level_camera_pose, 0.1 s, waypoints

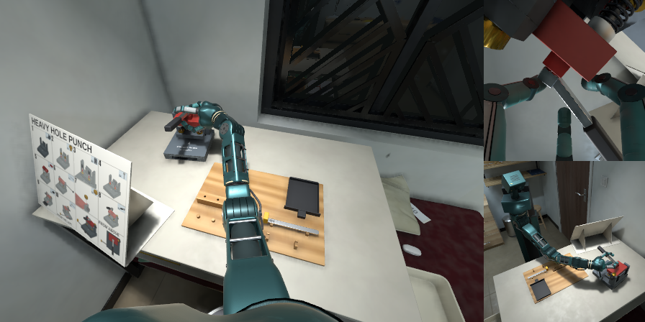R -224 398 643, -92 16 34, -31 19 -93, 48, tips 0 -32 153, 28 16 153, -28 16 153. Base. Head 34 46. Camera 563, 0 71 70, 100 0 0
R444600411408516534469519407048t500500500i500500500m500500500 B500500500 E500500

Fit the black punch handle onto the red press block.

R444603411408517534469518407047t500502500 E498500
